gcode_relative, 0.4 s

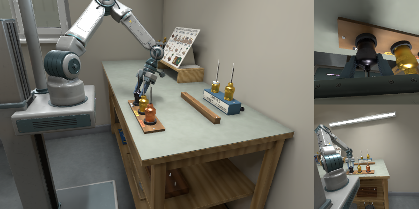R 387 51 71, -47 -19 -86, 39 -92 -1, 45. Base. Camera 215 -931 432, 25 89 -39, 97 -26 2

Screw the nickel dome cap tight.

G91 G1 X0.1 Y-0.2 Z0.3 A-0.2 B0.4 C-46.3 S35.6
